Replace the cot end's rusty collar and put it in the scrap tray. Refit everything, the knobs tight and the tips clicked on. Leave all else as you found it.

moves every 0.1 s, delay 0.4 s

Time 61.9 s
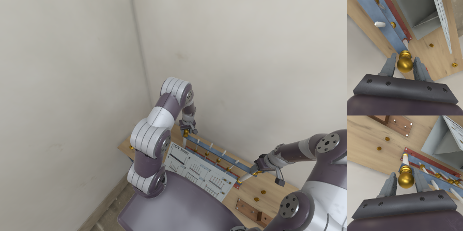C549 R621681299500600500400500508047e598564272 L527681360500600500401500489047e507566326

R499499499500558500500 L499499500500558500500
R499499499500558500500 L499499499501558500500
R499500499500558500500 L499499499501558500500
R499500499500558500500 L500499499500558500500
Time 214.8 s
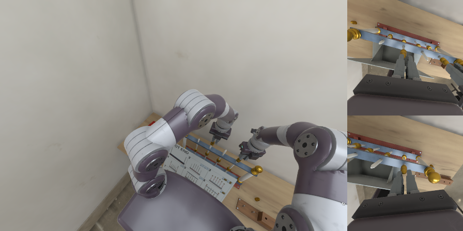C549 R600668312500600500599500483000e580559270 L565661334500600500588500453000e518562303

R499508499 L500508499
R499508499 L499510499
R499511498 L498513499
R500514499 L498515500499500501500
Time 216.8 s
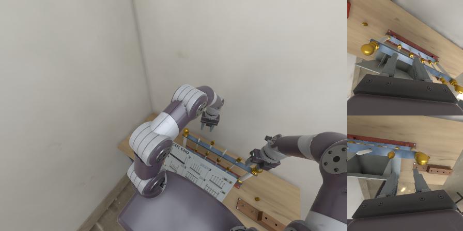C549 R606663297500600501595500470044e581552260 L556663359500600499597500475044e517566316

R524536479500511499500 L462533525501489500500
R525538483499510499500 L461536519501489500500
R524539486499509499500 L460538512502490500500
R525539489500508499500 L459539506501491501500
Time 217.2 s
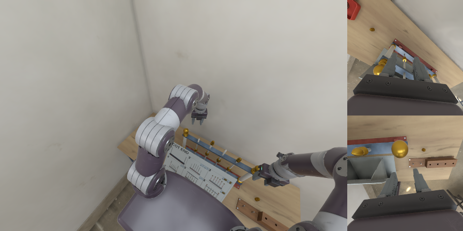C549 R614674283500600501588501453044e588556257 L544673376500600499600500492044e513574328

R524539490500507499500 L458540501501491501500
R525539491500507499500 L458540499501490500500
R525540492500507499500 L459540498501490500500
R524541492500506499500 L459540498501490500500
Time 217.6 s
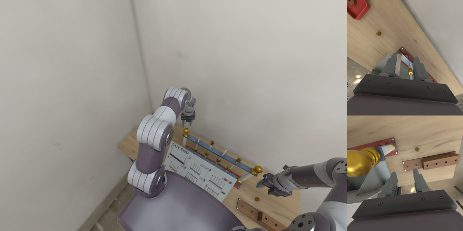C549 R624690277499600500581500441044e601567259 L528688383500600499600500507044e507583336

R521541493500505499500 L459539499501490501500
R518541494501504499500 L459540498501490501500
R514540495501503499500 L462540499501491500500
R509538496500502499500 L468539499501492500500
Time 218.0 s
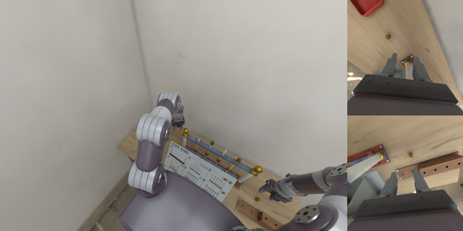C549 R635706274499600500575500434044e613581261 L511705384500600499598500520044e500592341

R504532498 L480534499501495500500
R501525499 L492528499
R500514500 L498516499
L499505499500500501500
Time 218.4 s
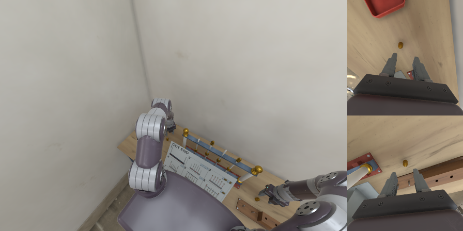C549 R642723272499600500571501430044e621598260 L495722384500600500594500534044e491604346

R500499499
L500499499
hold
hold
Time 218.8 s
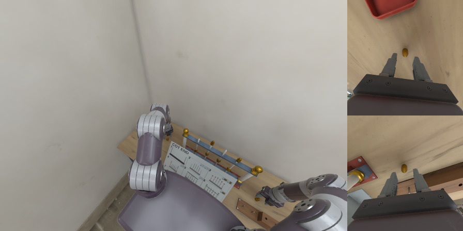C549 R642732271500600500571500429044e623608261 L492732383500600500593500536044e487614348

hold
R499512500 L500512500
R499523501 L500524500
R499527501 L500527500
R500523501 L500523500
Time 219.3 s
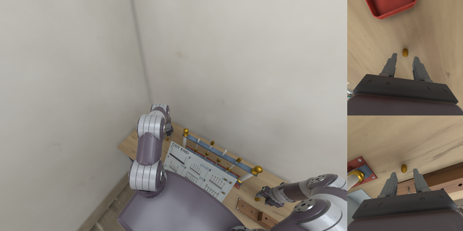C549 R642732271500600500571500429044e623608261 L492731383499600500593501536044e488614348

R499517499 L499516500
R499510499 L499510499
R499504499 L499504499
hold
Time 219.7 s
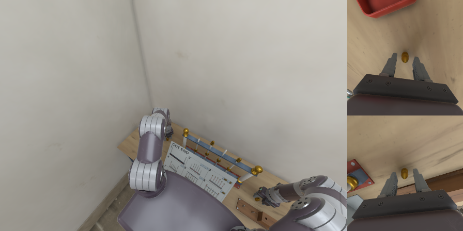C549 R642741272500600500571500429044e624615262 L492740384499600499593501536044e488622349

L500500499
R500499499500500500460 L500500499500500500460
R500499499500500500460 L500499499500500500460
R500499500500500500474 L500499499501500500468
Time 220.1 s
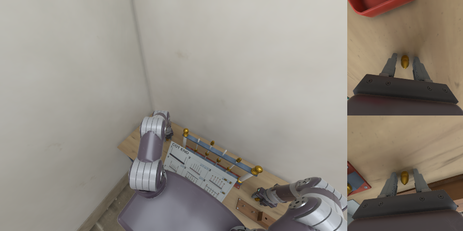C549 R642745272500600500571500429044e624621262 L492745384499600500593501536044e488627349

hold
hold
L499499500
hold
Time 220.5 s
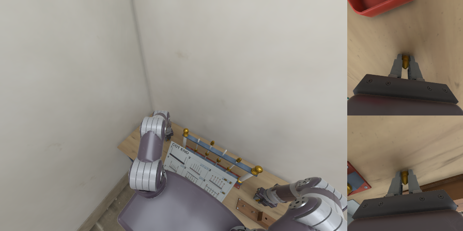C549 R642745272500600500571500429020e624621262 L492745384499600500593501536020e488627349

hold
hold
hold
hold
R494489503 L500489499
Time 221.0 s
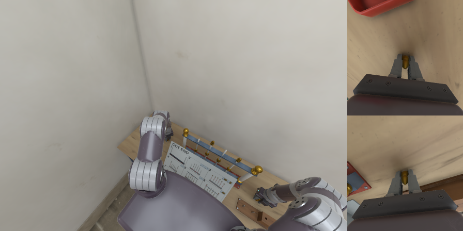C549 R642745272500600500571500429020e624621262 L492745384499600500593500536019e488627348

R488478507501499499500 L501478500
R482466510500496500500 L506468501500501500500
R479458511500494501500 L511465500499503500500
R484450509500495501500 L517461501499505500500
R492446505500497500500e491472502 L521460501499506499500e512471492
R497444501 L525460502499506499500
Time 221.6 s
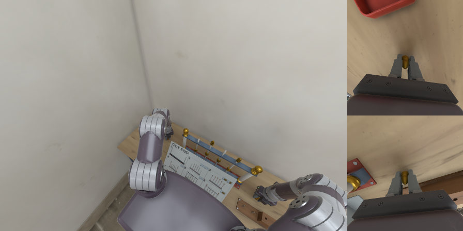C549 R639739274501600500572500430020e622616263 L492739384499600501593500536019e488623348

R499442499500499501500 L526460502500506500500
R499443498 L526460502500506500500
R500443499 L525460503500506500500
R500443499 L525460503499506499500
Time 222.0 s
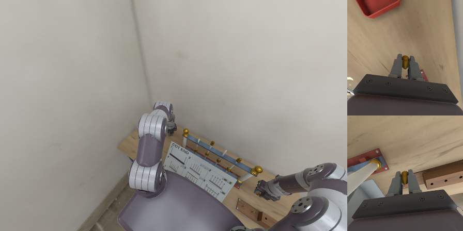C549 R634719277501600500576499435020e616598265 L500724385500600500595500530019e492610346

R499443499 L525460502499506499500
R499443499 L525460502500506500500
R498444500500499500500 L526460501500506500500
R492448505499496500500 L526461499499506500500
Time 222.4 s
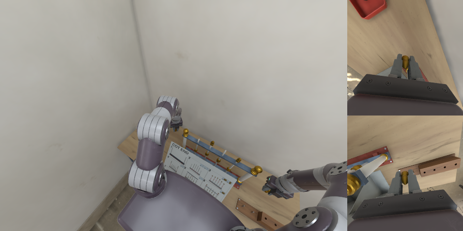C549 R634696277501600501576500435020e609578261 L511708386499600501598500521019e498598343

R484455513499492501500 L526462496499507500500
R472471524500488501500 L526464490500507499500
R463488532500484501500 L526467483500508499500
R457498535500481501500 L525471475500508500500
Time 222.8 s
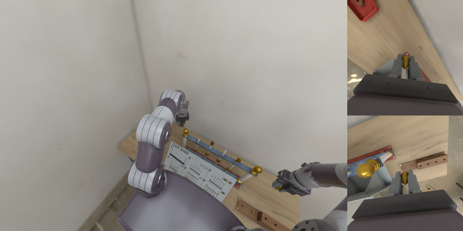C549 R633673278501600501577500436020e599561254 L522691387500600501599500513019e503588339

R456499536500481501500 L523476469499509500500
R457499536501481501500 L520482463499509500500
R457499536501481501500 L518488459499509500500
R456500537501481501500 L515493456499510500500
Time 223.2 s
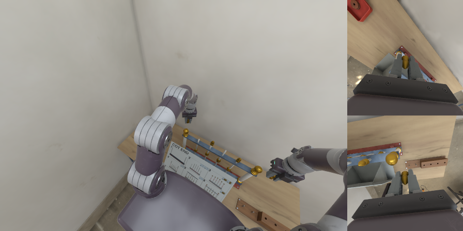C549 R621663289501600500587499451020e589554255 L533677382500600501600500502019e507579333

R456500537501482501500 L512497456499510499500
R458499536501483501500 L510499458499509499500
R461499533501485500500 L509501461499509500500
R467499527501488500500 L507501467499508500500
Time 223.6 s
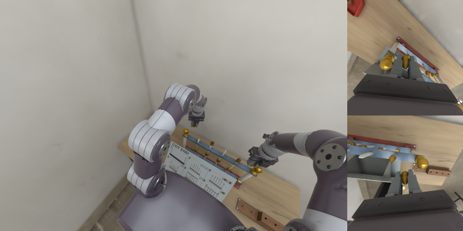C549 R604663304501600500597499477020e581554262 L541670366500600501599500489019e510570323

R475499520501491501500 L505501474500506500500
R486500511500495501500 L502501485
L501500494
L500499499499500500500
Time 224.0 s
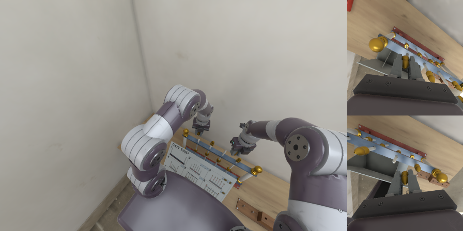C549 R587663318501600500600499499020e573557270 L546670350500600501597500475019e511565313

hold
hold
hold
hold
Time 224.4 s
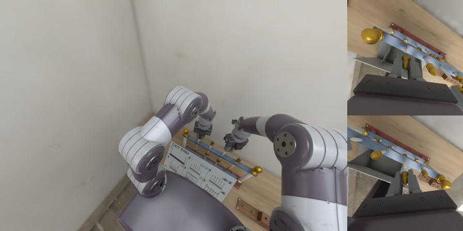C549 R582663322500600500600500506020e571558273 L547670345500600501596500472019e512564310

hold
R500506502 L501507502
R499513505 L501514505
R499514505 L501514504
R499509502 L501509502
R499505499 L499506499
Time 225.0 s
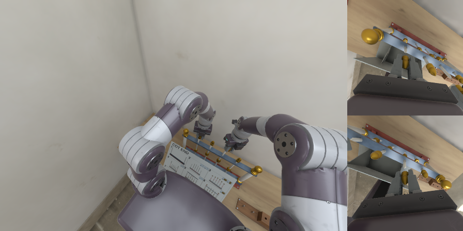C549 R583663323500600500600500506020e571558273 L547670345500600500596500472019e512564310

R499505498 L499504497e500505501
R500505498 L499504498e500505501
R500505499 L500505499e501505502
R500505500 L500505500e502504503
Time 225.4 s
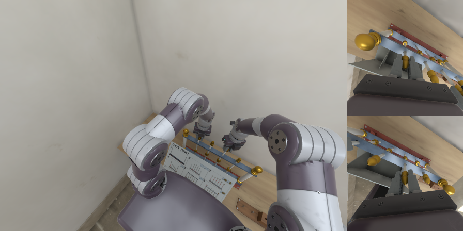C549 R582669324500600500600500506020e571561276 L547676347500600500596500472019e514567312

R500505500 L500506499e502504503
R500505499e501501502 L499505499e501505501
R499504498e501501505 L499505498e501504501
R499503499
